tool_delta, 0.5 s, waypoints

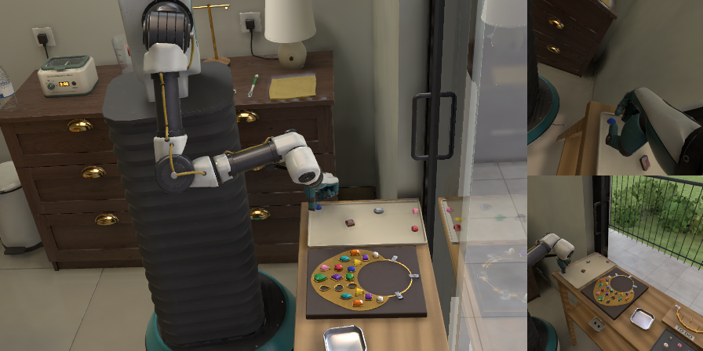R 41 1069 1482, 1 100 0, 45 0 89, 7, tips 18 31 106, 18 63 108, 7 43 74, -10 40 66, -22 39 59. Base. Camera 1086, -6 54 84, 99 10 0

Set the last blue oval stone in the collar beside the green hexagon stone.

R500501511500500499500t500500500i500500500m500500500r500500500l500500500 B500500500
